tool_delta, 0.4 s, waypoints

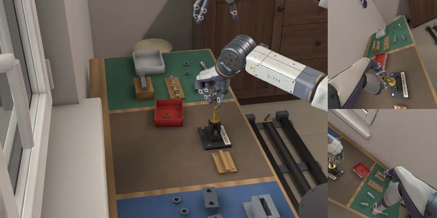R 150 574 1442, 0 100 0, -99 0 -14, 96, tips 15 -12 123, 21 106 124, 4 106 125, -13 107 122, -28 104 102. L 128 729 1200, 0 100 -1, 55 -1 -83, 14, tips 14 -32 124, 24 -62 125, 7 -60 125, -10 -42 56, -22 -42 51. Camera 867, -2 53 85, 100 3 0

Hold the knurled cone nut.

R499500500 L502499500500501414501t500500500i500500500m500499500r500500502l500501501
